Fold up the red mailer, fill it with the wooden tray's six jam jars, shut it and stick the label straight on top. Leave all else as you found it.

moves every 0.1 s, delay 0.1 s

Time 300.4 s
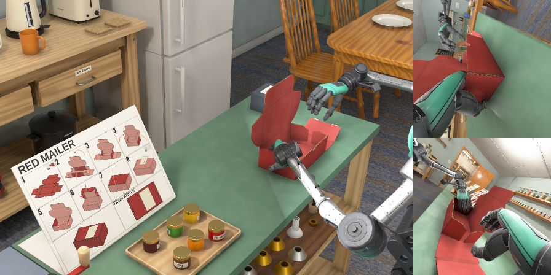C530 R599718677453581464436441451055t515512624i521583625m504583625r488584621l472585609e713701682 L553738621456579542444512418005t512463623i521444623m505442624r487440621l473438609e595712509

R507500511i500495500m500495500r500495500l500495500
R515501520i500495500m500495500r500495500
R519508527t500503500i500495500m500495500r500495500l500496500
R520518530t500503500i500498500m500499500r500496500l500497500e508497500
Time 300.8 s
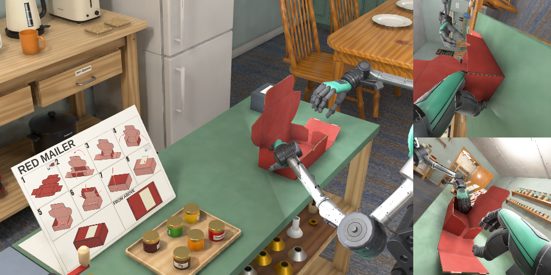C530 R605718684453581464436441451045t515517624i521578625m504577625r488578621l472580609e716700682 L553738621456579542444512418005t512463623i521444623m505442624r487440621l473438609e595712509

R515530523t501511498i499494499m500497499
R508536514t500502500i500498500m500499500
R500532504t500497500
R495521497
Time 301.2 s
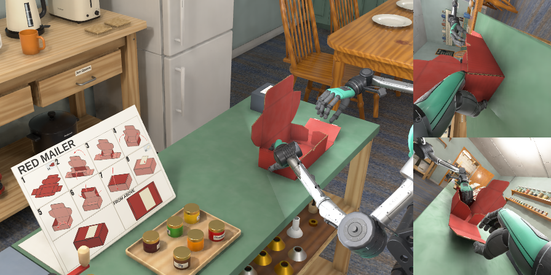C530 R610731691453581464436441451038t515522624i521574625m504576625r488576621l472578609e716703680 L553738621456579542444512418005t512463623i521444623m505442624r487440621l473438609e595712509

R492511492i500501500
R491504490
R490501489
R489500489
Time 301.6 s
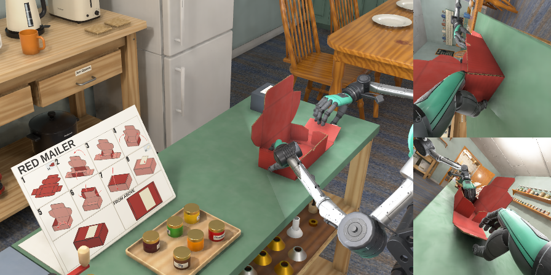C530 R607734686453581464436441451042t515518624i521575625m504576625r488576621l472578609e714705679 L553738621456579542444512418005t512463623i521444623m505442624r487440621l473438609e595712509

R490498490
R492494492
R493493494
R494492494e501496503
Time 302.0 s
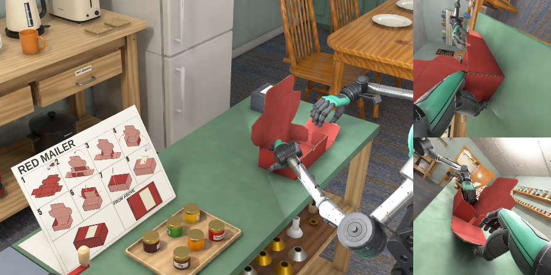C530 R603731682453581464436441451042t515518624i521575625m504576625r488576621l472578609e714705679 L553738621456579542444512418005t512463623i521444623m505442624r487440621l473438609e595712509

R494492495499501501500t500501500e502497502
R495490496498501502500
R495490496498500502500
R495490496498499502500
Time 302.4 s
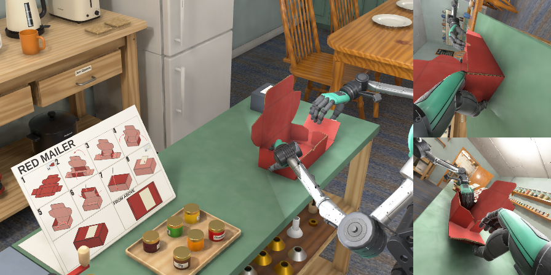C530 R602727680452579463437439452043t515518624i521575625m504576625r488576621l472578609e714704680 L553738621456579542444512418005t512463623i521444623m505442624r487440621l473438609e595712509

R494492494498497502500
R493495492497494503500
R493496491497493504500t501502501
R492496491497493504500
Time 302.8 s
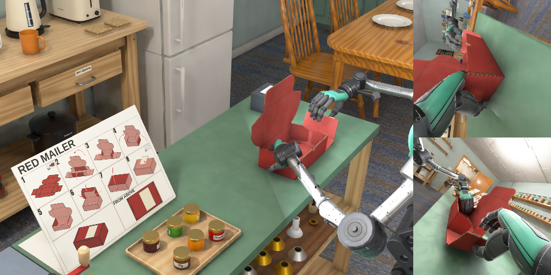C530 R600724676451576457443435450044t514517624i521575625m504576625r488576621l472578609e711706679 L553738621456579542444512418005t512463623i521444623m505442624r487440621l473438609e595712509

R491498491496494503500t501503500
R490501489495495503500t501504500
R490503488496495504500
R490503488496495504500t502504500
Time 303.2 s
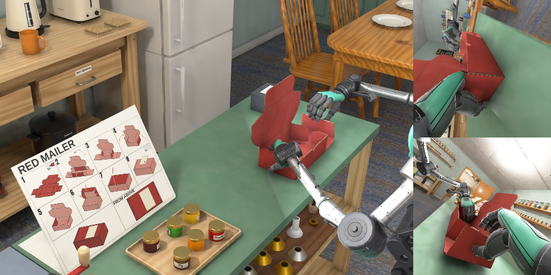C530 R598723672451570449451429449044t514516625i521575625m504576625r488576621l472578609e705709677 L553738621456579542444512418005t512463623i521444623m505442624r487440621l473438609e595712509

R491505490495497504500t502505499
R492508491495498504500
R493509492495498504500t501504499
R493509493496498504500
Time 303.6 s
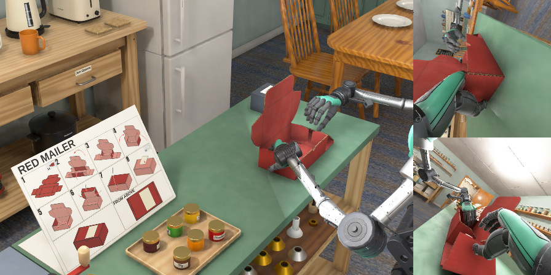C530 R595724667449564442458423452039t515521624i521575625m504576625r488576621l472578609e701712674 L553738621456579542444512418005t512463623i521444623m505442624r487440621l473438609e595712509

R495506495497498502500t501501500
Rt501499500
hold
R498502501t500498500
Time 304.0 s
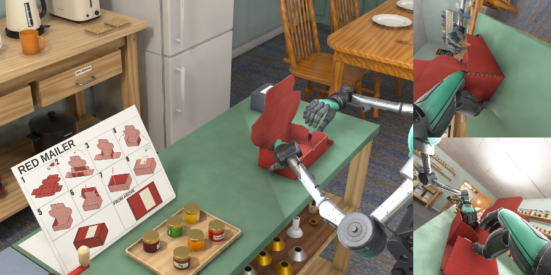C530 R594725666449561440460421454039t516522624i521575625m504576625r488576621l472578609e699713673 L553738621456579542444512418005t512463623i521444623m505442624r487440621l473438609e595712509

Rt500497501
hold
Rt500497501
hold
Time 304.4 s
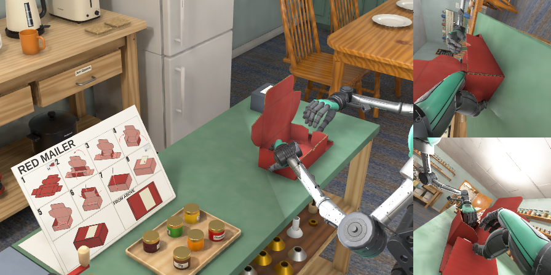C530 R594725666449561440460421454040t516520625i521575625m504576625r488576621l472578609e699713673 L553738621456579542444512418005t512463623i521444623m505442624r487440621l473438609e595712509

R498502502t499497500
R498503502
Rt499497500
Rt499497500
